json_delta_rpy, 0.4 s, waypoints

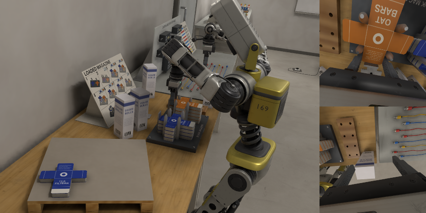R 410 -429 243, 0 0 -100, 40 -92 0, 110. L 420 -94 111, 0 0 -100, -26 96 0, 56. Base. Camera -298 1323 771, 45 -80 -40, -85 -52 9

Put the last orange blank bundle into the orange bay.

{"right": {"position": {"x": -0.1, "y": 0.0, "z": 0.0}}, "left": {"position": {"x": 0.0, "y": 0.1, "z": -1.0}, "grip": 0.64}}
